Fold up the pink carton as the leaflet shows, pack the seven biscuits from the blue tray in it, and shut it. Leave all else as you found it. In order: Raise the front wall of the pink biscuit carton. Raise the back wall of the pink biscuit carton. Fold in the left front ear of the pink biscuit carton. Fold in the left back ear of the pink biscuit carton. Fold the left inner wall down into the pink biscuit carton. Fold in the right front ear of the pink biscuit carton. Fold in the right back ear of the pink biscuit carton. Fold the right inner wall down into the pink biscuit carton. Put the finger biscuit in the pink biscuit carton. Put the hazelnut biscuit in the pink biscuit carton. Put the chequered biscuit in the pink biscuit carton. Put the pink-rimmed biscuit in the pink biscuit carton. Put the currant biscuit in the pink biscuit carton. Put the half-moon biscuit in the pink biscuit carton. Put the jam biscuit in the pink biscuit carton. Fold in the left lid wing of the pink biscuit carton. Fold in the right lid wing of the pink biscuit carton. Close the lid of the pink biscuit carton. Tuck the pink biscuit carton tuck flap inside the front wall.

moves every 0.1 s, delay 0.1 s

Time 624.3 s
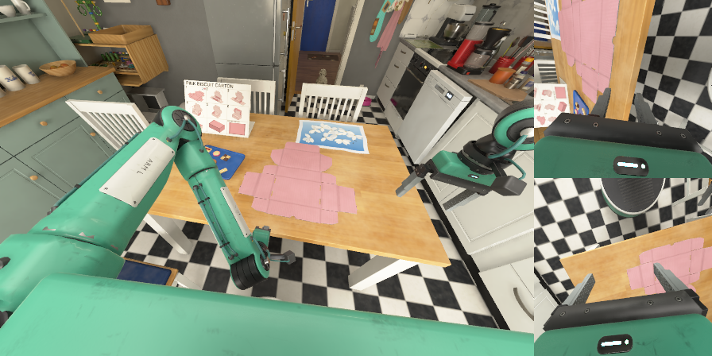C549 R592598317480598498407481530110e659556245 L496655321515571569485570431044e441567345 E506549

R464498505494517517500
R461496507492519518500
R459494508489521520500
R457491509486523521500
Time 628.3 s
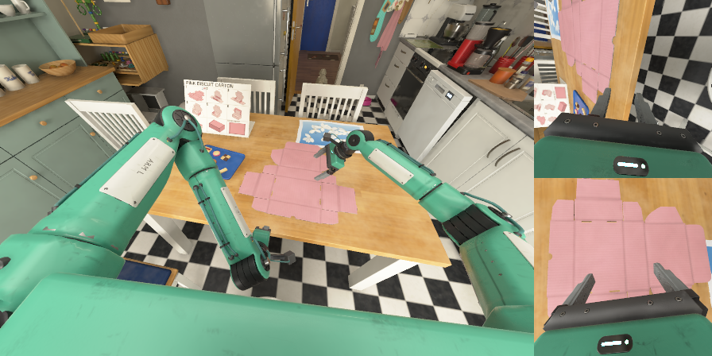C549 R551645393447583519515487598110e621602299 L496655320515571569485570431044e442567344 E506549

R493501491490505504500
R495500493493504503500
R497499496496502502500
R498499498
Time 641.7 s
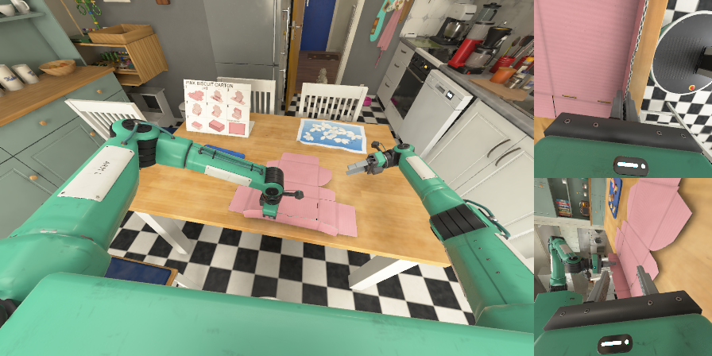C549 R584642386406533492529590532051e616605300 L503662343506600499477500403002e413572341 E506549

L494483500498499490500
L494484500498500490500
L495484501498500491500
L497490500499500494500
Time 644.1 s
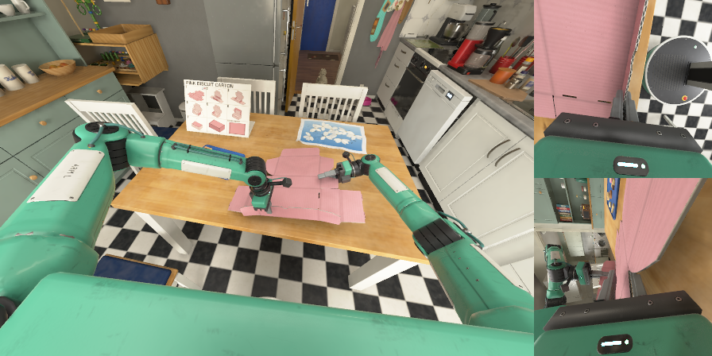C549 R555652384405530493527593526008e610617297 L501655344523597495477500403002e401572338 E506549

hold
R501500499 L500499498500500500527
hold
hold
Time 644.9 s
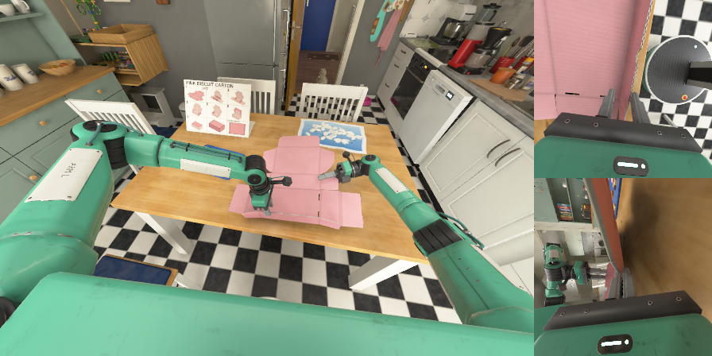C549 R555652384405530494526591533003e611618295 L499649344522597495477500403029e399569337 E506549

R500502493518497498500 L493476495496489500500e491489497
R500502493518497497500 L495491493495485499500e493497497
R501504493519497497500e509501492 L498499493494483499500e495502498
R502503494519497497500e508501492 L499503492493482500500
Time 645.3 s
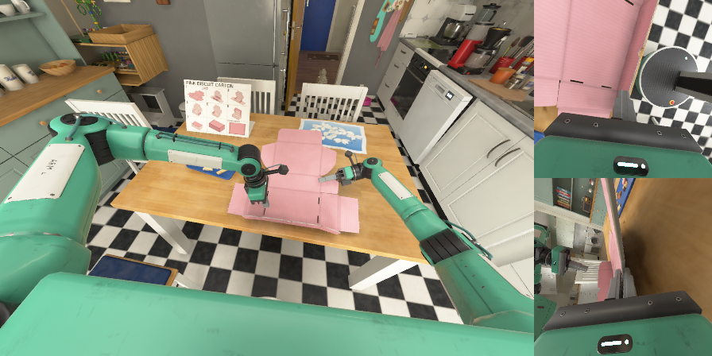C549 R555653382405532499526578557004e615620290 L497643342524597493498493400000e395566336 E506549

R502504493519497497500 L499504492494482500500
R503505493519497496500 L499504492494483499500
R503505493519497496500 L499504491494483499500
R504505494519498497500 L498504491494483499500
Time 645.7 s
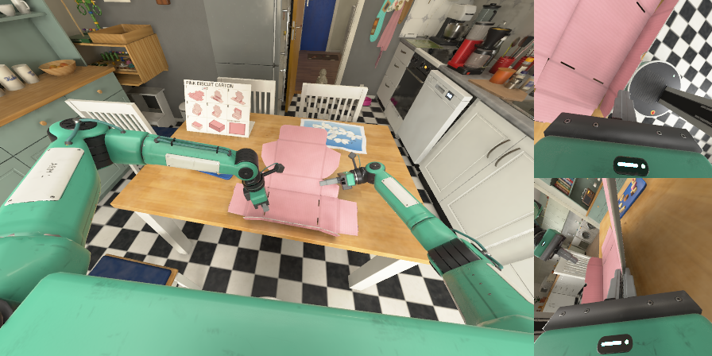C549 R557655379406534505525558577003e618623284 L497645339527596490525483405000e393569335 E506549

R505506494519498497500 L499504492494483499500
R505506494519499497500 L499504492493482500500
R505506494519499497500 L499504492493482500500e497504498
R505507494519499498500 L499504492494483499500
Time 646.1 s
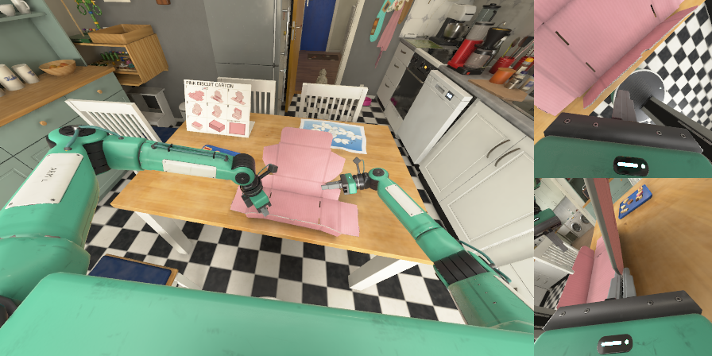C549 R559658377407534513525534591003e620626277 L497647336531594488550474417000e391571334 E506549

R505507495519499498500 L499504492494483499500
R504508494519500499500 L499505492494483500500
R504508494519500499500 L499506494494483500500
R504511495515500498500 L500508496494483499500
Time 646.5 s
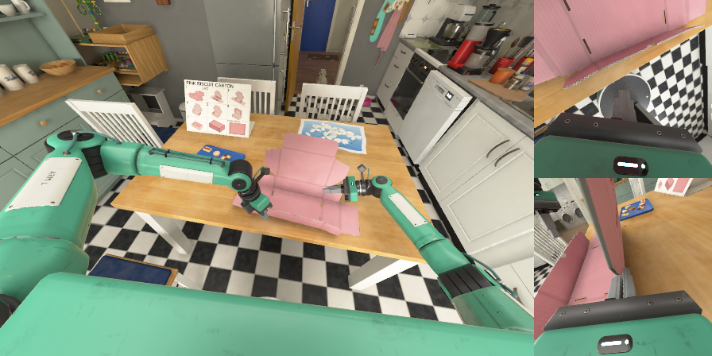C549 R561660375408531522525506597003e621630271 L497650333534593489569467436000e389575333 E506549

R504512497 L501511498494483499500
L501513501494482500500e497509497
L502513501493482500500e498507498
L502513501493483500500
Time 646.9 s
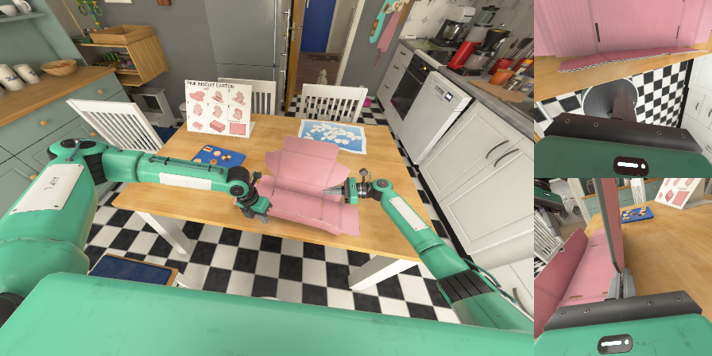C549 R561660375407529523525501597004e621631271 L497655333538592489583461461000e388579331 E506549

L502513500494483499500
R504512498 L502509500496487499500
L501503500498494500500
hold
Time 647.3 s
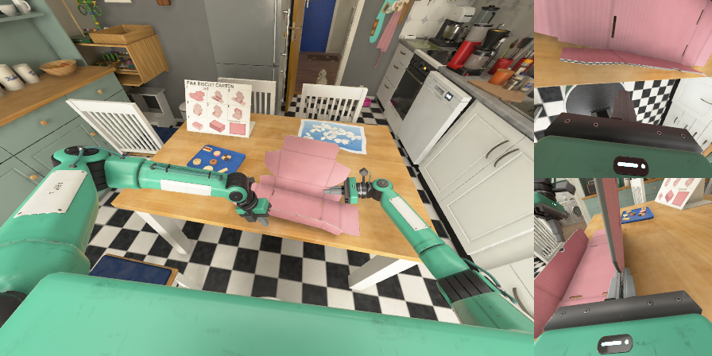C549 R561660375407529524525501597004e621631271 L497659333541591491588458480000e387583330 E506549

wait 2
L501500500
L502500500
L503500501
L503500501
hold
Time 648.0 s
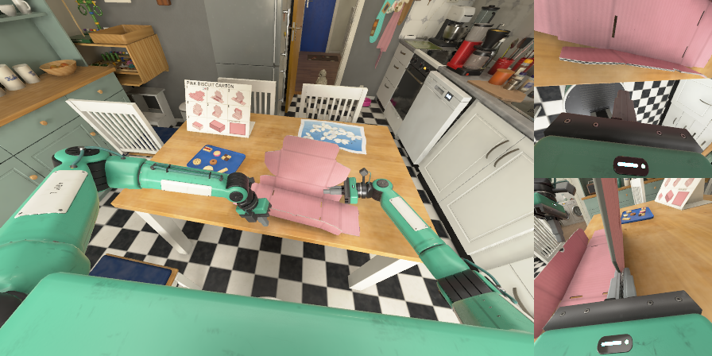C549 R561660375407529524525501597004e621631271 L498659334541591491588458479000e387583330 E506549

hold
R504509498 L493513509500502500500
R504507498 L485524518500505500500
R504504499 L479520525500504500500
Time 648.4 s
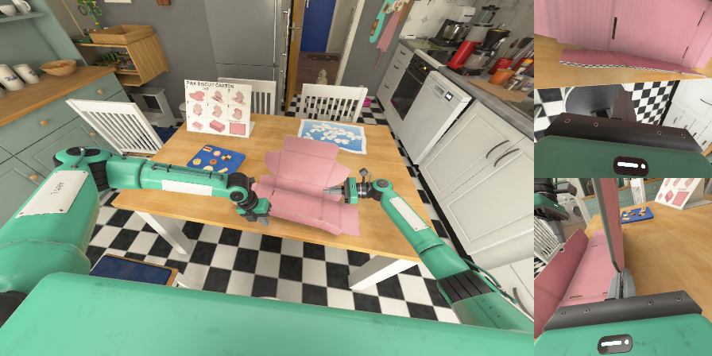C549 R561659375407529524525501597003e621631270 L495663336541591490588458477000e386585329 E506549

R504502499 L476510530500502500500
R502501499501500498500 L481504534
L488501537e504497503
L502499538e516498510
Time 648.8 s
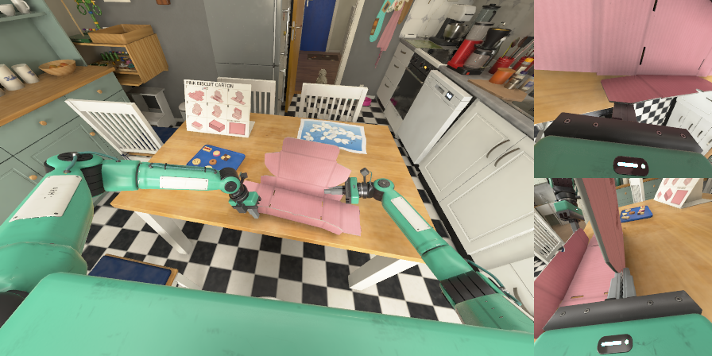C549 R562659374408531524526500597003e622630269 L486668350541591488587457475000e383584327 E506549

L516499536e526502515
L529500525
L537499514
L539499499
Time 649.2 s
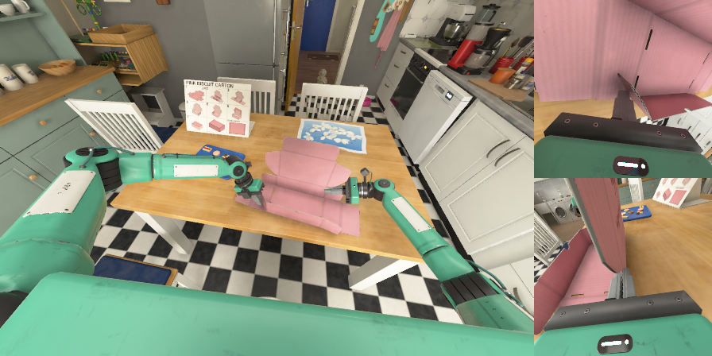C549 R562659374408531525526500596003e622630268 L495668363541591487587458475000e396586333 E506549

L537499486501500500500
L529499476e519500507
L520499476
L515497500500500498500
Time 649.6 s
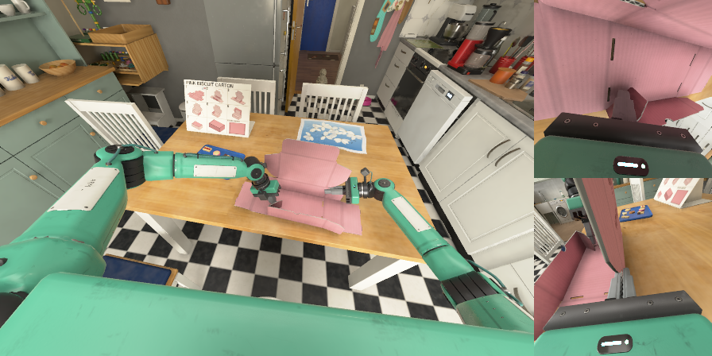C549 R562660374408531524525500597003e622630269 L509668357540591488587458474000e404586336 E506549

L513495527499500496500
L496495537497500492500
L477497534496500487500
L462499529496499485500
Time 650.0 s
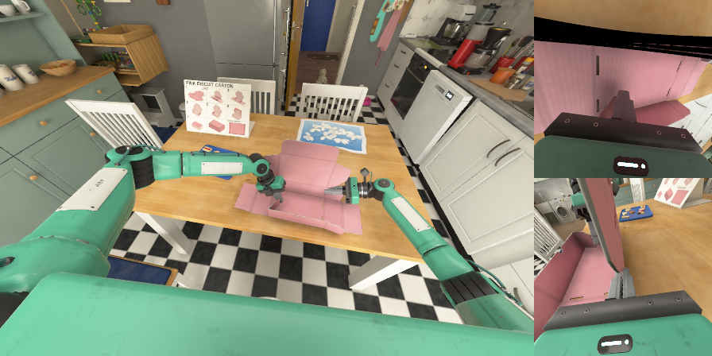C549 R561660374408531524525500597003e621630269 L510666368548586485583450476000e403591334 E506549

L456500525496499486500e471518481
L454501521497500487500e474515482
L456501520497500488500e481515484
L467501527497500489500e498515491
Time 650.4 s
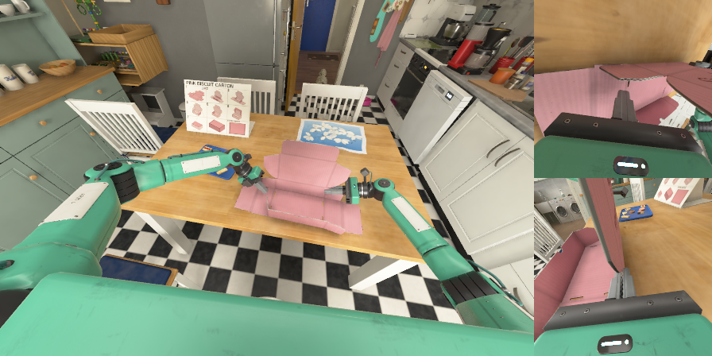C549 R562659374408531524525500597003e622630269 L492666379565573481570432479000e391598326 E506549

L481501535497500490500e519514503
L499501542498500492500e541511514
L514501543499500494500e558508520
L530500527499500497500e555504517
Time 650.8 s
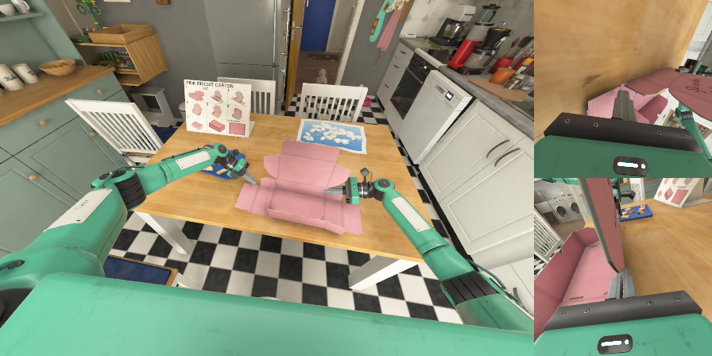C549 R562660374408531524525500597003e622630269 L486667395575562478559422482000e406603330 E506549

L537500507500500499500
L525499489502500500500
L507498477505499501500
L496498474511499501500
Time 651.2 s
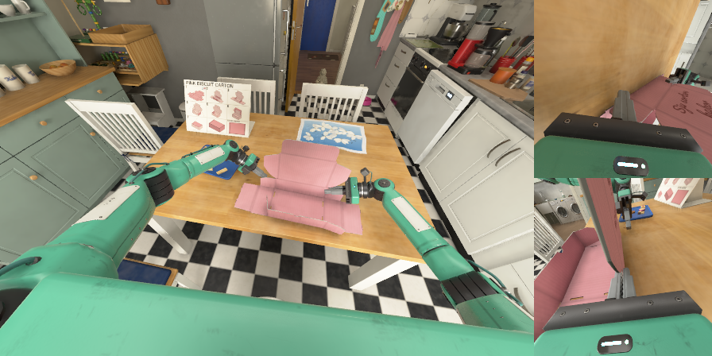C549 R561660374408531524525500597003e621630268 L497667397576561478558421482000e408604330 E506549

L495498474516500501500
L500497473517499503500e464492488
L508497471516498504500e472488492
L519497471515498504500e486487499
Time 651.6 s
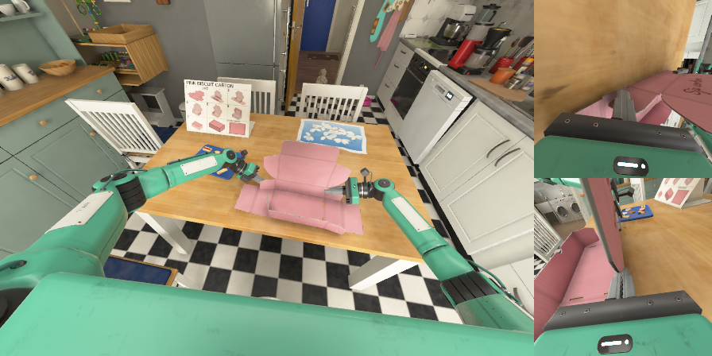C549 R562660374408531523525500597003e622630269 L497666385574567495562429465000e392601325 E506549

L528497474513498506500
L533498485513497508500
L534499495513495509500
L532499504514495509500
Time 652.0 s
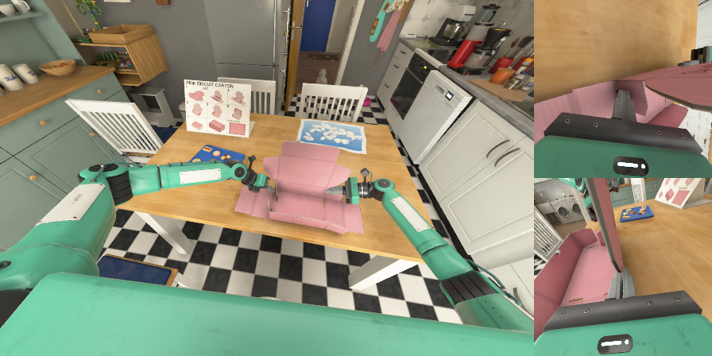C549 R562660374408531523525500597003e622630269 L509666377566574513570445455000e396592331 E506549

L527499511513495508500
L516499509508496505500
L504499504
hold
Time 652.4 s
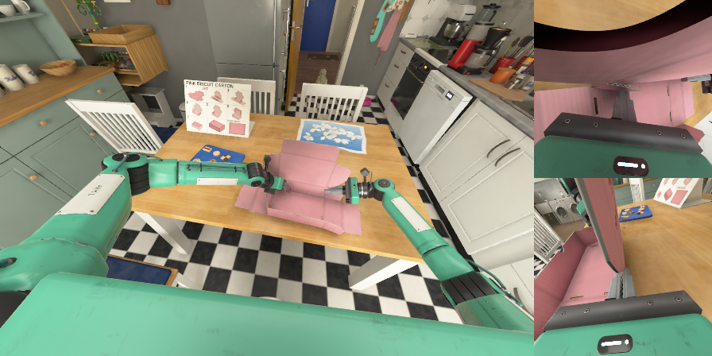C549 R562660374408531524525500597003e621630269 L518666380558577529578459452000e404593334 E506549

hold
hold
hold
L499499499
L498499499
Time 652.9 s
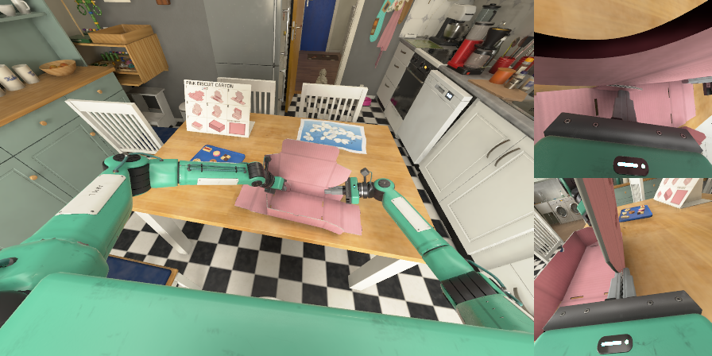C549 R562660374408531524526500597003e622630269 L518666380558577529578459452000e404593334 E506549

hold
hold
hold
L497496482493501500500
L494491467485501500500
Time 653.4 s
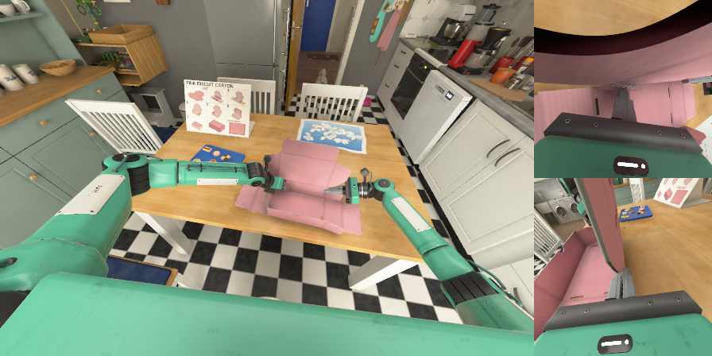C549 R562660374408531524525500597003e622630269 L518665379558577527578458453000e403592334 E506549

L492485468483502500500
L490479475482502499500
L486469486482502497500
L480465497482502496500
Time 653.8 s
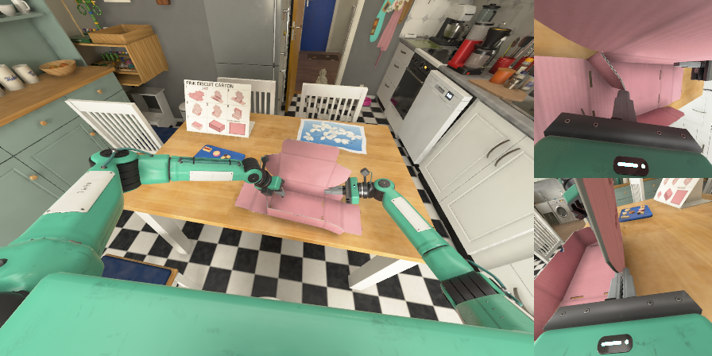C549 R562660374408531524525500597003e622630269 L514658367559581505576447464000e396587333 E506549

L468475507485502495500e478497490
L456487513489501495500
L450495515491501496500
L450499515492501496500
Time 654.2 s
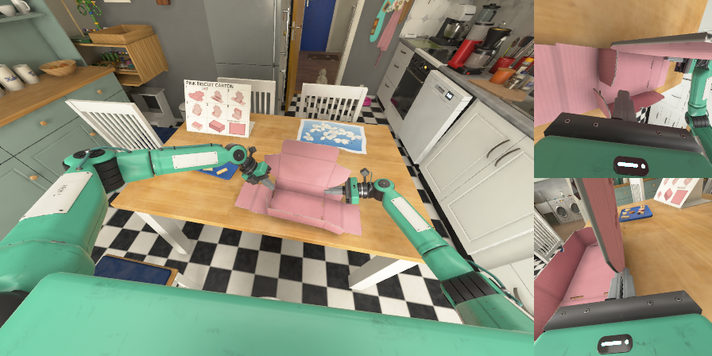C549 R562660374408531524525500597003e622630269 L498649371564576488571435474000e385587327 E506549

L451503516493500496500
L452508515495500497500e486505489
L454515513497500497500
L456520512498500497500
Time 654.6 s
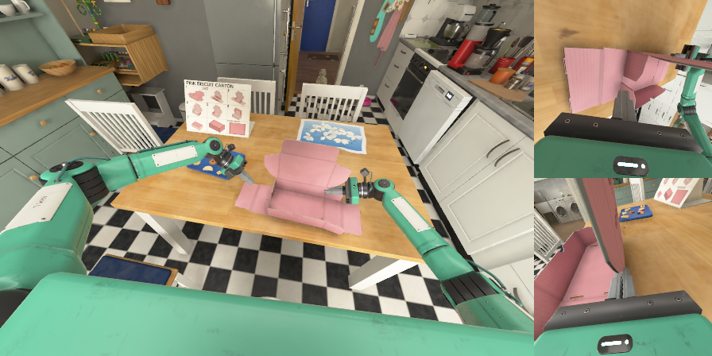C549 R562660374408531524525500597003e622630269 L477651378568570481567429480000e378590321 E506549

L461521510499500498500
L468518509499500498500
L480511505
L490506502
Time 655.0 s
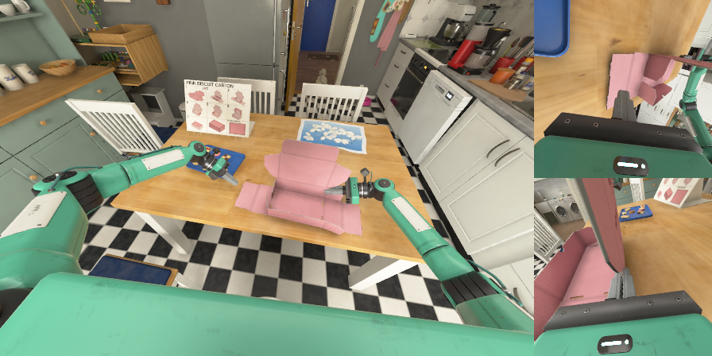C549 R562660374408531524525500597003e622630269 L461660382571567479564426482000e376595318 E506549

hold
hold
hold
hold
hold
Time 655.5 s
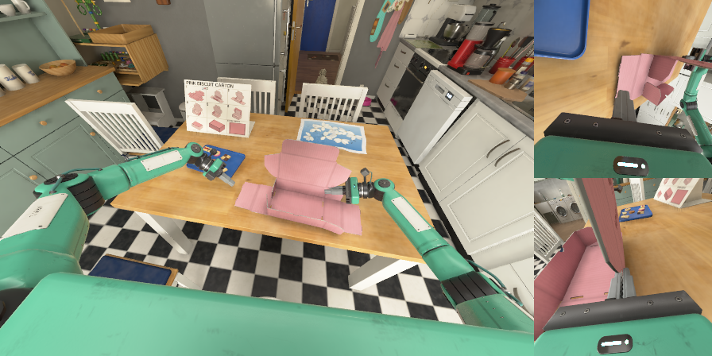C549 R562660374408531524525500597003e622630269 L460661383571567479564426481000e376595318 E506549

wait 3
R500498498501500504500 L501508496500499500500e502501501
R502496498502500507500 L503516493500498500500
R503493498502500508500 L507516491500498499500
R503493498503500508500 L513512491500498499500
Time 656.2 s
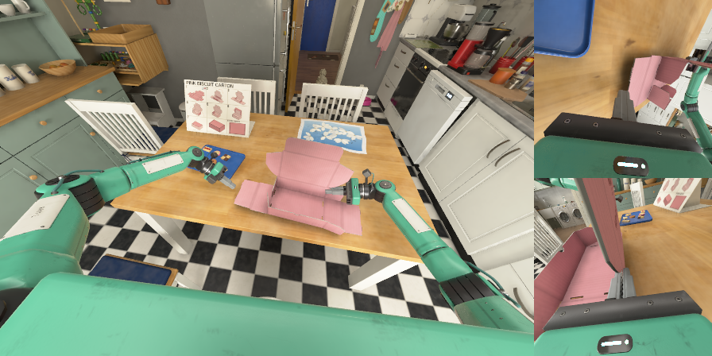C549 R563658373406524525525500597003e621632267 L461666381572567480564425483000e376597317 E506549

L520506491500499498500
R500498499501500502500 L524500492500500497500
R499500499500500500500 L521488494499500495500
R498501500500500498500 L517476495498500492520
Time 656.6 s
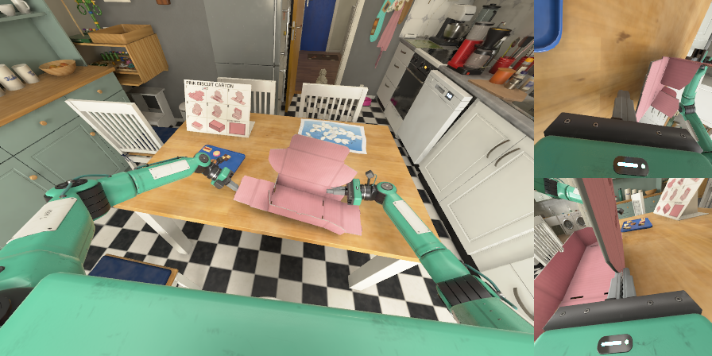C549 R563658373405521525525500597003e620632267 L470666378575563481561422484000e378600317 E506549

R497502500500500497500 L516472495498500494500e500496502
R496501500500500497500 L519474494499500497540e501492505
R496501500499500498500 L520478494500500498500e503494505
R496501500499500498500 L521482494500500498500e505498505
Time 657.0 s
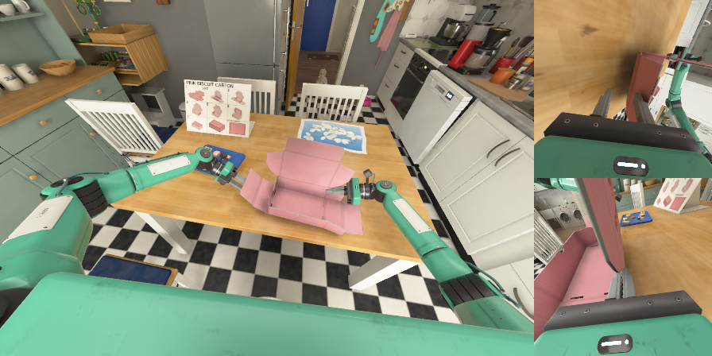C549 R563659374407527524525500597003e621631268 L478655376579558479556418486050e377597318 E506549

R496502500500500497500 L520487495499500497500e507501505
R497503499500500496500 L519492494499500496508
L519496494
L519498494500500498500
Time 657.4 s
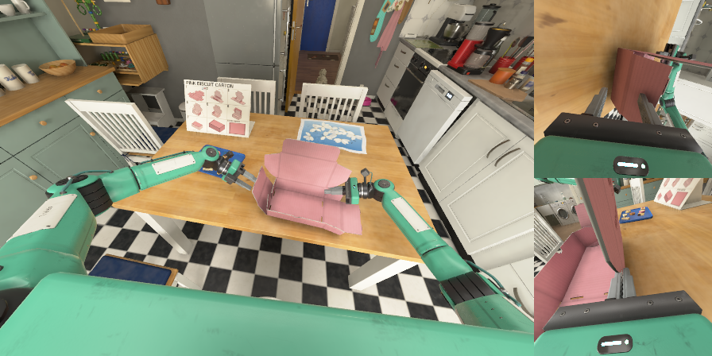C549 R562660374408530524525500597003e622631268 L486651374582554479552416486057e380598319 E506549

R500501499 L519499494
R500501499500500500500 L519501494
L520502494501500503500
L519503494501500506500e512492512
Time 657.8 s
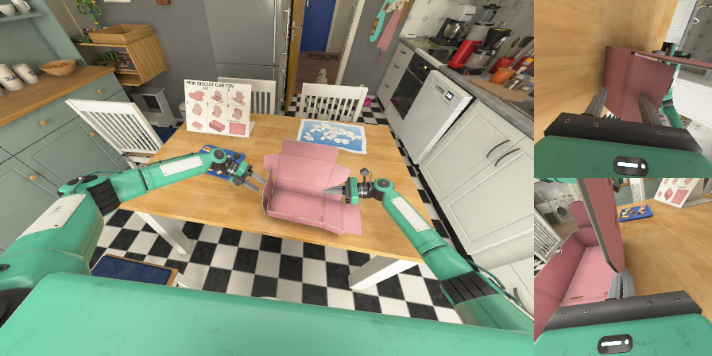C549 R562660374408531524525500597003e622630269 L495652371581554479553416486058e384599321 E506549

L520503494502500509500
L518504494503500513497
L516504495505500516500
L514504496505500517500
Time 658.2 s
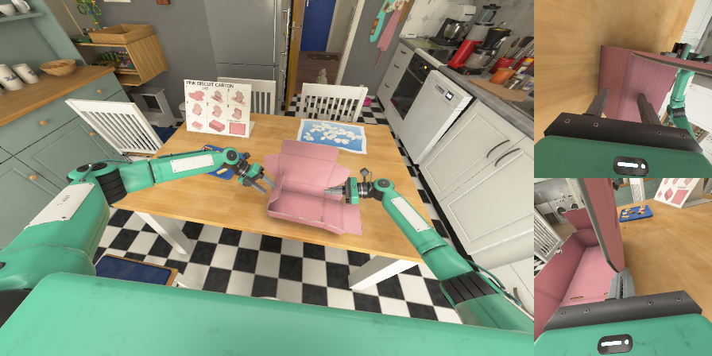C549 R562660374408531524525500597003e622630269 L503654369570569482567428483054e390591329 E506549

L513503496505500518500
L511504496505501519500
L507505497505501518500e530473519
L505506498504500518500e530477516
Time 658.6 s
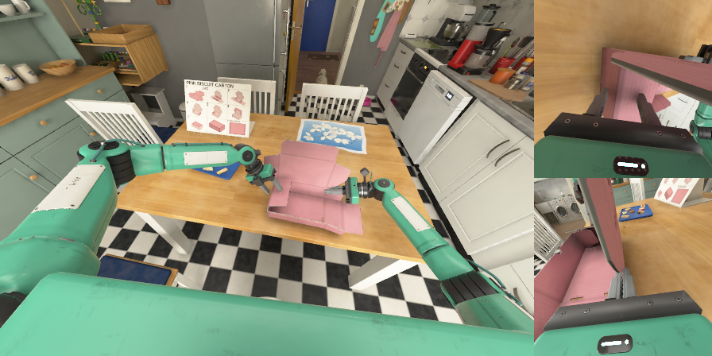C549 R562660374408531524525500597003e622630269 L507655368549586488583450478054e400579337 E506549

L503507498504500519500e532481514
L502508498505500519500e534482513
L501509499505500519500e535484511
L500511499505500519495e539487510
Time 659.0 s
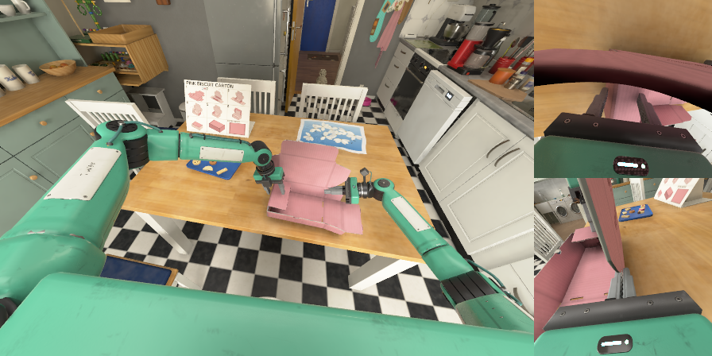C549 R562660374408531524525500597003e622630269 L508658368524597494594476476055e414571342 E506549

L499515499505500519500
L496519500504500518500
L495521500502500513500
hold
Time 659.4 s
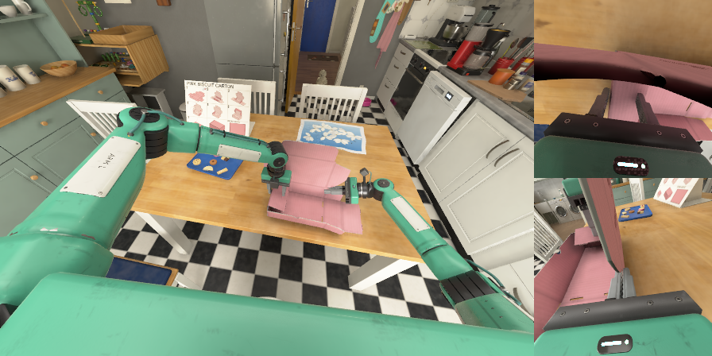C549 R562660375408531525526500597003e621631270 L509659369503600500597497475049e425566346 E506549

hold
hold
hold
L496520499
